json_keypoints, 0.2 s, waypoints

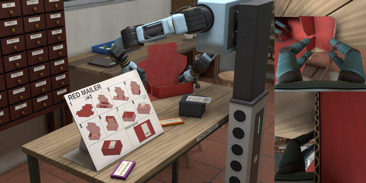R 366 -233 32, 65 -31 -69, 44 90 0, 5, tips 18 -11 129, 19 10 127, -19 9 128, -19 -12 129. L 489 45 92, -26 -48 -84, 39 74 -55, 45, tips 18 31 130, 19 -31 131, -19 -31 131, -19 31 130. Base. Camera -692 1664 739, 56 -76 -33, -81 -59 -1
{"right": {"points": [288.6, -195.5, 114.9, 361.0, -244.3, 31.6, 372.0, -221.7, 31.7], "thumb": [18.0, -11.4, 128.9], "index": [18.6, 9.9, 127.5], "middle": [-18.6, 9.1, 127.9], "ring": [-18.6, -11.6, 128.6]}, "left": {"points": [519.6, 102.6, 192.2, 501.4, 68.8, 74.0, 476.3, 20.4, 109.6], "thumb": [18.2, 30.6, 130.5], "index": [18.6, -30.8, 130.7], "middle": [-18.6, -30.8, 130.7], "ring": [-18.6, 30.7, 130.3]}, "base": [0.0, 0.0, 0.000]}

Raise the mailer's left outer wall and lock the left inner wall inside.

{"right": {"points": [283.5, -195.1, 99.6, 360.6, -243.5, 20.8, 369.3, -225.5, 20.8], "thumb": [18.2, -5.6, 126.7], "index": [18.6, 4.5, 125.3], "middle": [-18.6, -0.9, 123.1], "ring": [-18.6, 0.4, 123.4]}, "left": {"points": [520.6, 105.1, 183.7, 501.9, 70.5, 65.4, 476.0, 20.8, 103.4], "thumb": [18.2, 31.6, 131.3], "index": [18.6, -31.4, 130.7], "middle": [-18.6, -31.0, 130.5], "ring": [-18.6, 31.4, 131.1]}}
